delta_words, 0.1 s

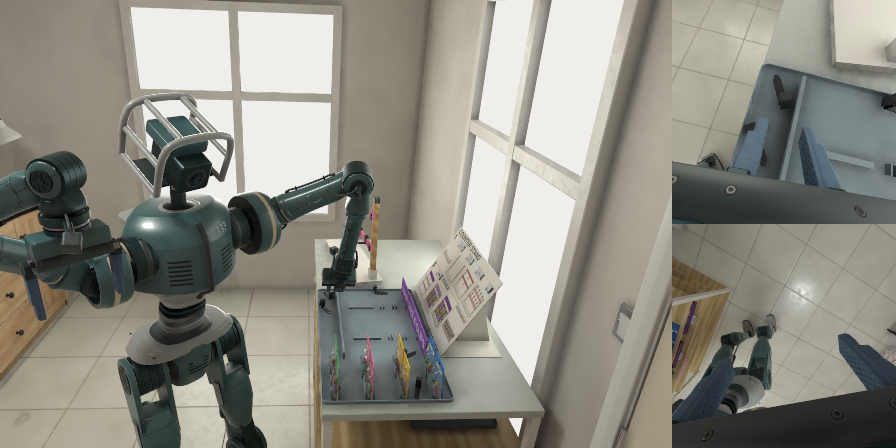R -402 425 672, 0 100 -1, -70 0 -71, 110. L 26 847 1448, -11 79 60, 99 6 11, 34. Base. Camera 933, 1 38 92, 100 -3 0

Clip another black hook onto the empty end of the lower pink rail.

R right 0 L left 4 down 6 near 15 tipaway 3 ccw 9 B500500500
